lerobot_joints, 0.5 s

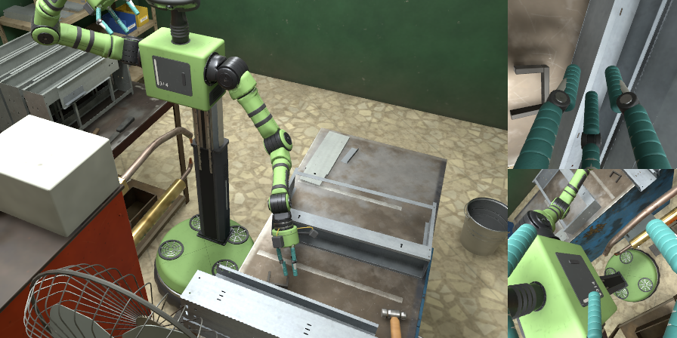R joints 117 40 -41 107 -48 89 19, 271 -49 760, 10 75 -66, 98 -18 -5, 102. L joints -1 39 14 76 21 -53 -50, 450 610 113, 45 40 -80, 44 68 59, 28. Torso joints 905. Camera 1347 854 1327, -70 -30 -64, -41 91 1
{"right_j1.pos": 117.2, "right_j2.pos": 40.4, "right_j3.pos": -41.4, "right_j4.pos": 107.4, "right_j5.pos": -48.0, "right_j6.pos": 89.1, "right_j7.pos": 18.6, "right_grip.pos": 100, "left_j1.pos": -1.1, "left_j2.pos": 38.8, "left_j3.pos": 14.3, "left_j4.pos": 76.5, "left_j5.pos": 21.1, "left_j6.pos": -53.4, "left_j7.pos": -49.7, "left_grip.pos": 28, "t1.pos": 905.1}

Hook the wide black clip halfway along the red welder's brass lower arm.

{"right_j1.pos": 117.2, "right_j2.pos": 40.4, "right_j3.pos": -41.4, "right_j4.pos": 107.4, "right_j5.pos": -48.0, "right_j6.pos": 89.1, "right_j7.pos": 18.6, "right_grip.pos": 100, "left_j1.pos": 10.1, "left_j2.pos": 47.1, "left_j3.pos": -4.3, "left_j4.pos": 60.9, "left_j5.pos": 39.4, "left_j6.pos": -57.9, "left_j7.pos": -91.3, "left_grip.pos": 28, "t1.pos": 905.1}
